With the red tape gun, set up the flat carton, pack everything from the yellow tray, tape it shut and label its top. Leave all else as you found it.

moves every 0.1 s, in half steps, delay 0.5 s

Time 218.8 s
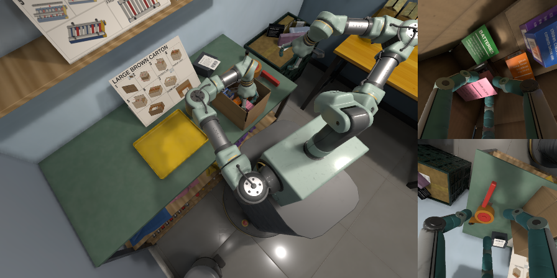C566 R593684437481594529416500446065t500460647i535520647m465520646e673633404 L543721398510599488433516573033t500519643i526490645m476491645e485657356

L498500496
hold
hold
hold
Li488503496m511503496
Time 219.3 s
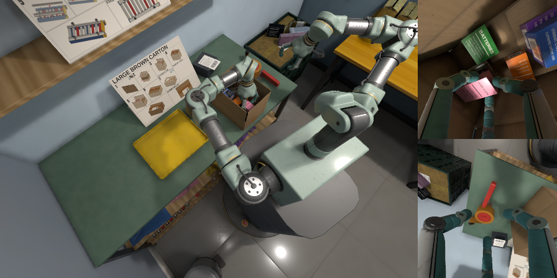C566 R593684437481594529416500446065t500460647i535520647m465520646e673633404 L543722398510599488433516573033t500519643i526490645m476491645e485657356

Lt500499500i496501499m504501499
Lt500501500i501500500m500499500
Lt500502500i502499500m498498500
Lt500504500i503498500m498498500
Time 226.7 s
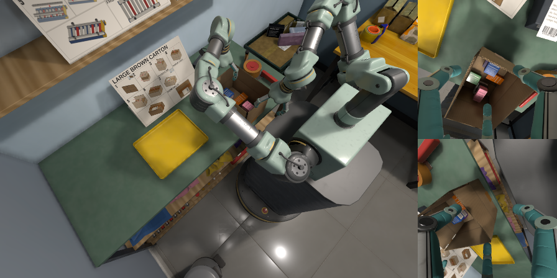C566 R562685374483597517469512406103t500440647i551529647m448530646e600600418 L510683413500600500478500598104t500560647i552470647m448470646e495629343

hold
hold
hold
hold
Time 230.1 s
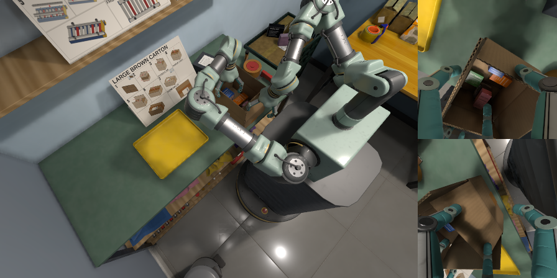C566 R555702380483597518470512405103t500440647i551529647m449530646e593611424 L517699406499600500476500597106t500563646i552470647m448470646e490637342

R500536500 L522526478
R504534496m502501500 L520528480t500492500
R508532492 L518530482
R510524492m504501500 L516532484
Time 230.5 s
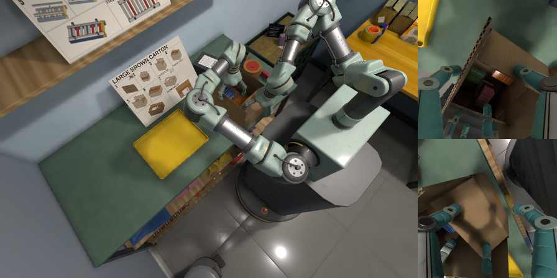C566 R552706383483597517470512405104t500439647i551529647m447529647e592614425 L521701403499600500476500597105t500562646i552470647m448470646e489638341

R508518492m505502501 L514534484
Rm506502501 L512536486t500495500
R506506496 L510534490t500496501
Rm507503500 L508528492t500497501
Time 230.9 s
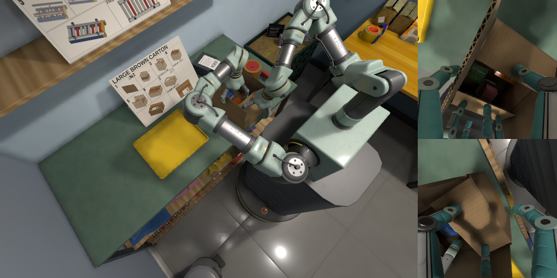C566 R551711384483597518470512405105t500440647i551529647m443527646e589617426 L524705400499600500477499597104t500560647i552470647m448470646e488641340

Rm508503500 Lt500498501
Lt500499500
Rt500502500m507502501 Lt500499500
Rm507502501 Li500501500
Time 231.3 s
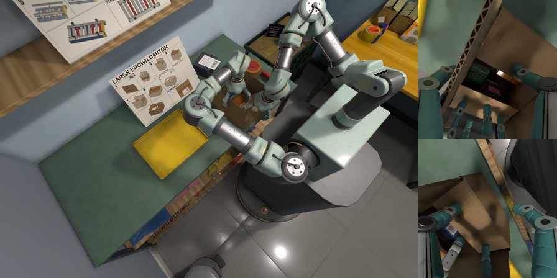C566 R552714383483597518470512405106t500439647i551529647m444528646e587619425 L526709398499600501477499597102t500557646i552470647m448470646e487644340

Rm507501501 Lt500499500
R506494498t500504500i497498499m508498500 Lt500501500
R510458494t500511500i490495500m512494500 L504506498
R514414490i490494500m511493500e544440492 L504508498i499500500
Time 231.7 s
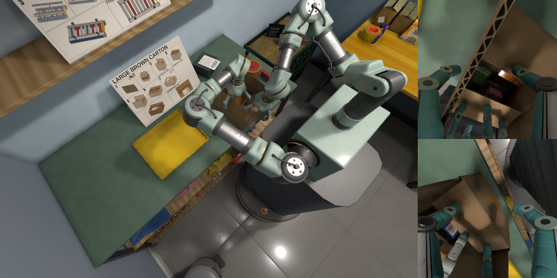C566 R552714383483597518470512405104t500439647i551529647m447530646e587619426 L526712398499600501477499597103t500557647i552470646m448470646e486646340

R516376488t500508500i489494500m510492500
R518364494498502500500t500504500i490494500m510493500 L504508500t500501500
R526386526486514500500t500504500i495497500 Lt500502500
R532418564472530502500t500510500i496497500m504498500 Li499500501
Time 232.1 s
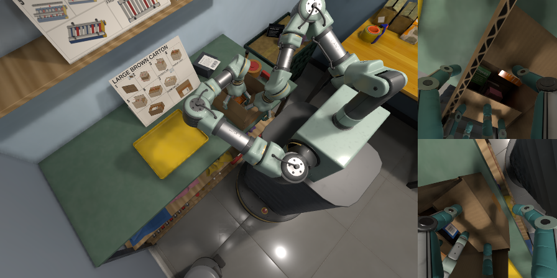C566 R552714383483597518470512405099t500443647i550528647m450530646e587619426 L526712397500600500477499597103t500558647i553470646m448470646e486646340

R538452606460544502500t500506499i492495498m507496498
R541474632452552502500t500520495i474485491m524486491 Lm500498501
R543490642448556502500t500501500i498499500m501499500 Lt500502499i499500500
R541500636448556504500t500513498i489494497m511493497
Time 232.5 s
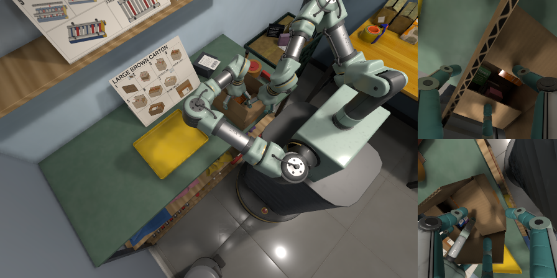C566 R554697382483597518469512406072t500453647i537521647m463521646e595609424 L526712397500600500477500597103t500558647i552470646m448471646e486646340

R534514614458546502500t500494502i512507504m488507504e626582562 Li499500500
R522530588472532502500 Lt500502500m498499500
R508548556486518500500t500492502m490506503
R496558532i505503501 Lm497499500
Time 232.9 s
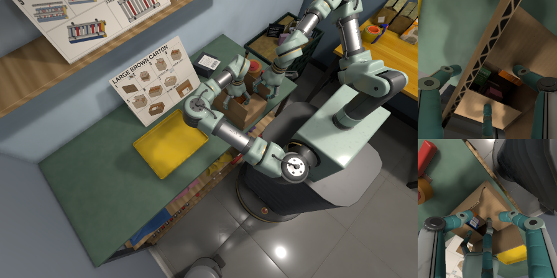C566 R559689397484599501450493414040t500467644i522513643m478513643e616612438 L526713398500600500477500597103t500559647i552470647m449470647e486646340

R490548512498504500500 Lt500501501
R484530496
R480514482498500502500 Lm497499500
R474508474496500504500 Lm496499499
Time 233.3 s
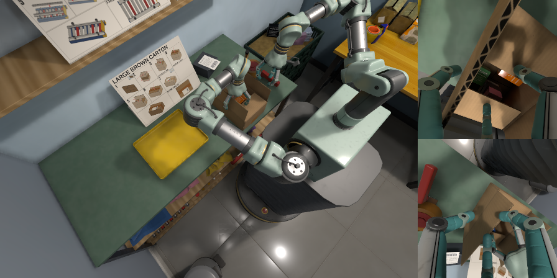C566 R564692414481597483432475431054t500464646i530517646m470517646e638625450 L527713398500600500477500597103t500560646i552470647m450470647e486646340

R472510470494500506500 Li500500499
R470514470494500508500 L500506498
R472520472494500508500m500502500
R474524472492500508500
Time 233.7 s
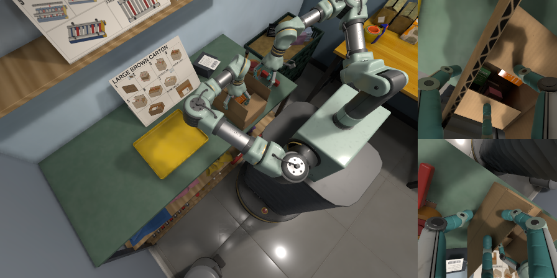C566 R563699416481596482430474434059t500462647i533519647m467519647e639630452 L527713398500600500477500597104t500560647i551470647m449470647e486646341

R474528474492500508500i500504501m499505501 L500506498500500500500i500501500
R478532474492500508500 L500504498i500501501m499500500
R480534478494500508500i500505501m499506501 L500494496
R484534482494498508500 L498482496
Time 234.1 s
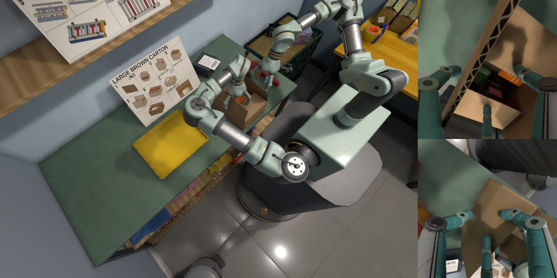C566 R559700412478595479430470435058t500462647i533516646m468516646e635632453 L527713398500600500477500597105t500560647i552470646m447469646e486646341

R488534486494498506500i501504501m498505501 L496464494t500500499
R490534488494500506500 L494450492t500499500m500500501
R494534488494500506500 L494440492m501500501
R496534490494500506500 L496438492m502501500
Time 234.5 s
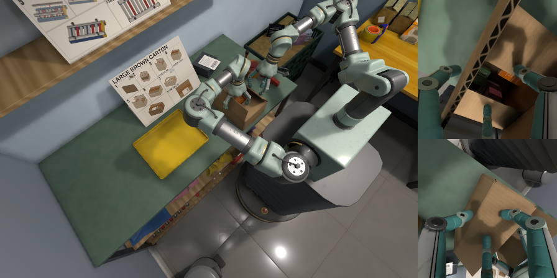C566 R555704409474593475432464436058t500462647i532517646m468518646e633636454 L527713398500600500477500597106t500561647i552470646m447469646e486646340

R498532494494500506500m497501501 L498442496
R500528496i501499500 L500450498
R500522498498500504500m497500501 L504466502
R500516498i502498500m497499501 L506480504
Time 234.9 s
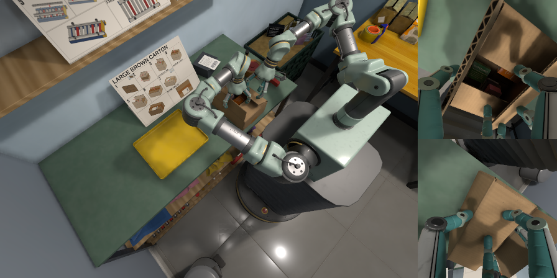C566 R553709407470591472434459437061t500462647i533521647m468521646e632641455 L526708397500600500477500597106t500560647i552470647m446469646e486644339

Ri502497500e496504500 L510492506
R502508498i502496501m497498501 L512496508
R502506498500500498500i501495501m496497501 L516498512
L518500514
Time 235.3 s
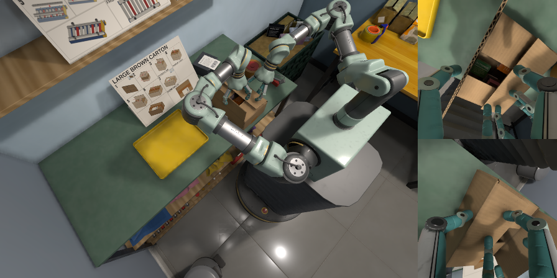C566 R553713407467589469435455439061t500462647i532522647m468522646e633645456 L526700397500600500477500597104t500560647i552470647m448470646e487638338

Ri502494501m496497501 L522502518i499500500
R502504498i502494500m497497501 L524506520
Rt500501500i502494500m497496501 L526510522i496502500
Rm497496500 L526516524
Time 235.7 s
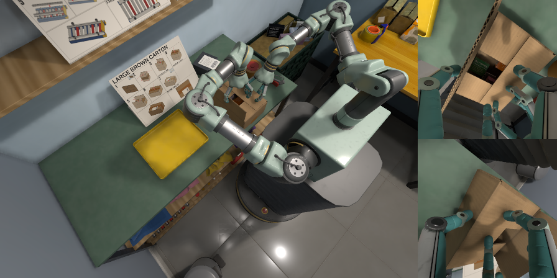C566 R553714407466589469436454439062t500462647i533522647m468522647e633646457 L527698398500600500477500597104t500560647i552470647m448470646e488636339

Ri502494500 L528522524i491505501
L526528522i489506502
L524532520i486508502
Rt500502499i502494499 L520536518i484509502
